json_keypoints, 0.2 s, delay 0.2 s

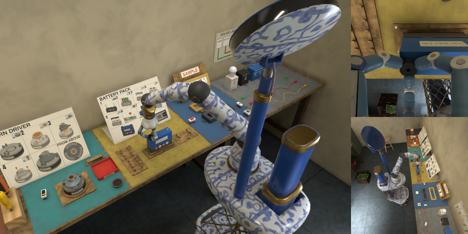R 493 283 119, 0 1 -100, -50 -87 -1, 21, tips 0 -20 132, 14 9 131, -16 9 132. Base. Camera -491 800 1138, 64 -45 -62, -57 -82 0
{"arm": {"points": [492.2, 281.2, 239.0, 502.8, 300.5, 119.3, 482.6, 265.3, 118.7], "thumb": [0.0, -19.8, 131.8], "index": [14.5, 9.0, 131.2], "middle": [-15.7, 8.9, 131.6]}, "base": [0.0, 0.0, 0.000]}

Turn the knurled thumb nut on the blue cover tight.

{"arm": {"points": [492.0, 281.5, 237.4, 486.8, 305.1, 117.7, 499.1, 261.3, 117.1], "thumb": [0.0, -22.6, 131.9], "index": [17.2, 10.6, 131.3], "middle": [-17.8, 10.5, 131.6]}, "base": [-0.1, 0.1, 0.000]}
